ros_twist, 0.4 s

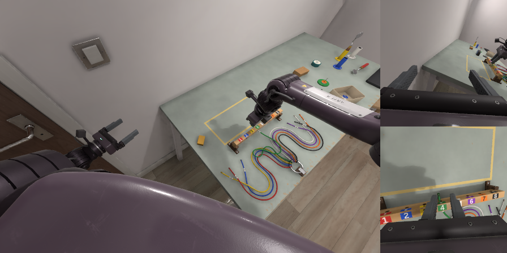R 622 -133 887, 30 -6 -95, 79 -55 28, 26. L 354 395 946, 94 -33 -11, -30 -93 20, 110. Base. Camera 120 24 1484, 51 18 -84, 34 -94 0

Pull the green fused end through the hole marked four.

right_twist: {linear: {x: -0.005, y: 0.001, z: -0.082}, angular: {x: 0.00, y: 0.00, z: 0.00}}
right_gripper: {position: 0.026}
left_twist: {linear: {x: 0.001, y: 0.002, z: -0.001}, angular: {x: 0.00, y: 0.00, z: 0.00}}
left_gripper: {position: 0.110}
cmd_vel: {linear: {x: 0.000, y: 0.000}, angular: {z: 0.000}}
